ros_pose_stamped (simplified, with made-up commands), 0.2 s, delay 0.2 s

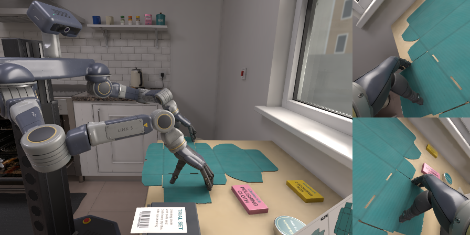R 649 -88 841, -9 -4 -100, 93 35 -9, 96, tips 15 -12 123, 21 106 124, 4 108 125, -13 107 122, -28 104 102. L 506 288 840, -9 -4 -100, -93 -35 9, 96, tips 15 12 123, 21 -106 124, 5 -108 125, -13 -107 122, -28 -104 102. Base. Camera 797 -693 1231, -30 92 -26, 95 32 1
right_pose: {position: {x: 0.6492, y: -0.0880, z: 0.8410}, orientation: {x: -0.568, y: -0.821, z: 0.040, w: 0.026}}
right_gripper: {position: 0.0960}
right_thumb: {thumb_x: 0.0150, thumb_y: -0.0120, thumb_z: 0.1231}
right_index: {index_x: 0.0210, index_y: 0.1061, index_z: 0.1241}
right_middle: {middle_x: 0.0042, middle_y: 0.1078, middle_z: 0.1254}
right_ring: {ring_x: -0.0125, ring_y: 0.1067, ring_z: 0.1216}
right_little: {little_x: -0.0282, little_y: 0.1044, little_z: 0.1022}
left_pose: {position: {x: 0.5061, y: 0.2883, z: 0.8401}, orientation: {x: 0.822, y: -0.568, z: -0.025, w: 0.040}}
left_gripper: {position: 0.0960}
left_thumb: {thumb_x: 0.0150, thumb_y: 0.0120, thumb_z: 0.1231}
left_index: {index_x: 0.0211, index_y: -0.1061, index_z: 0.1241}
left_middle: {middle_x: 0.0045, middle_y: -0.1078, middle_z: 0.1253}
left_ring: {ring_x: -0.0126, ring_y: -0.1069, ring_z: 0.1215}
left_little: {little_x: -0.0282, little_y: -0.1044, little_z: 0.1022}
base: {forward: 0.0000, left: 0.0000, turn_left: 0.000}

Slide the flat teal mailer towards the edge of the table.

right_pose: {position: {x: 0.5972, y: -0.0984, z: 0.8401}, orientation: {x: -0.575, y: -0.816, z: 0.042, w: 0.028}}
right_thumb: {thumb_x: 0.0149, thumb_y: -0.0120, thumb_z: 0.1231}
right_index: {index_x: 0.0211, index_y: 0.1056, index_z: 0.1243}
right_middle: {middle_x: 0.0041, middle_y: 0.1041, middle_z: 0.1256}
right_ring: {ring_x: -0.0126, ring_y: 0.1067, ring_z: 0.1216}
left_pose: {position: {x: 0.4618, y: 0.2802, z: 0.8399}, orientation: {x: 0.815, y: -0.577, z: -0.030, w: 0.043}}
left_index: {index_x: 0.0211, index_y: -0.1056, index_z: 0.1242}
left_middle: {middle_x: 0.0043, middle_y: -0.1051, middle_z: 0.1263}
base: {forward: 0.0001, left: -0.0001, turn_left: 0.000}
